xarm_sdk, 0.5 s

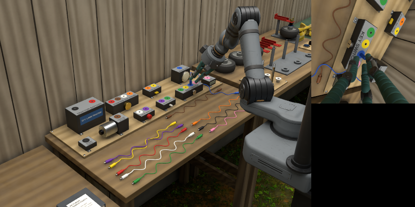R 677 -191 97, 56 8 -83, 28 92 28, 21. Base. Camera -401 1159 937, 61 -61 -50, -70 -71 1
arm.set_servo_cartesian([676.7, -190.7, 97.1, 161.5, 29.3, 153.7])
arm.set_gripper_position(141)
base.move(0.0, 0.0, 0.0)

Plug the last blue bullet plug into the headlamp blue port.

arm.set_servo_cartesian([631.3, -216.1, 129.9, 175.4, 19.5, 167.0])
